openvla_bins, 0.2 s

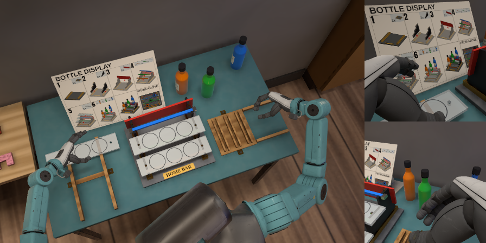R 291 -36 1340, -61 50 62, -35 -87 35, 21, tips 15 29 125, 21 64 125, 5 64 125. L -381 124 1410, 62 13 77, 16 94 -29, 92, tips 19 -23 124, 24 -129 111, 4 -131 118. Base. Camera 1493, 1 -38 -93

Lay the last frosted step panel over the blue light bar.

128 128 128 128 128 128 53 128 128 128 128 128 128 128 128 128 108 136 144 128 127 127 243 128 128 128 128 128 128 128 128 128 128 128 128
